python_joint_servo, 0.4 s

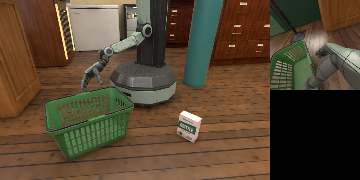R joints 22 -12 86 25 -32 45, 525 -68 262, 54 56 -63, 48 -82 -31, 115, tips 20 -11 148, 27 124 150, 5 124 150, -16 125 145. Torso joints 251. Camera 1101 649 656, -75 -50 -44, -56 83 0
arm.servo_j([0.378, -0.215, 1.508, 0.441, -0.553, 0.789])
arm.gripper.move(0.115)
arm.move_thumb(0.020, -0.011, 0.148)
arm.move_index(0.027, 0.124, 0.150)
arm.move_middle(0.005, 0.124, 0.150)
arm.move_ring(-0.016, 0.125, 0.145)
torso.move(0.251)

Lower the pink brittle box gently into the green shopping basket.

arm.servo_j([0.265, -0.205, 1.760, 0.286, -0.955, 0.923])
arm.gripper.move(0.090)
arm.move_thumb(0.020, 0.001, 0.148)
arm.move_index(0.027, 0.111, 0.150)
arm.move_middle(0.005, 0.113, 0.150)
arm.move_ring(-0.016, 0.112, 0.145)
